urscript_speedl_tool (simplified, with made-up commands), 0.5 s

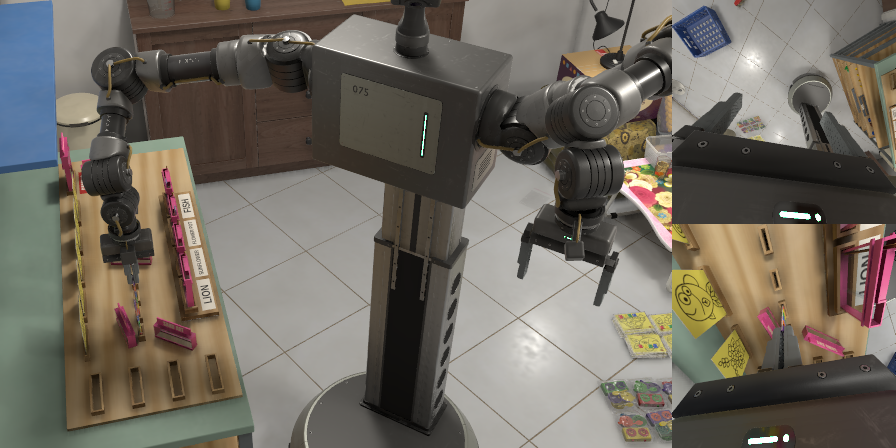R -438 1299 1417, 0 100 0, 97 0 25, 3. L 364 867 948, 0 100 0, -87 0 49, 110. Base. Camera 1439, 1 62 78, 100 -2 0

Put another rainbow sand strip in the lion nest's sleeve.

right: speedl(in_tool([-0.002, 0.094, -0.118, -0.01, 0.00, -0.02]), a=5)
right: rq_move(255)
left: speedl(in_tool([0.000, 0.000, 0.000, 0.00, 0.00, 0.00]), a=5)
left: rq_move(0)
set_base([0.000, 0.000, 0.000])
